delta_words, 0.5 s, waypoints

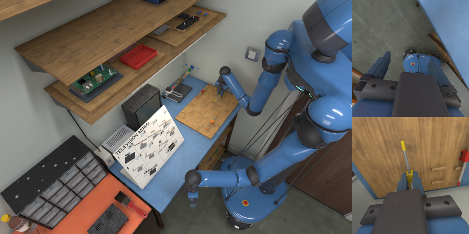R 292 1138 1143, -2 100 3, -80 -3 60, 15. L 37 1120 373, 0 100 0, -4 0 100, 94. Base. Camera 1196, -3 77 63, 100 4 0

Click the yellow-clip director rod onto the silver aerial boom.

R left 58 up 51 away 37 tipaway 4 cw 22 tipleft 6 close 15 L right 0 B500500500
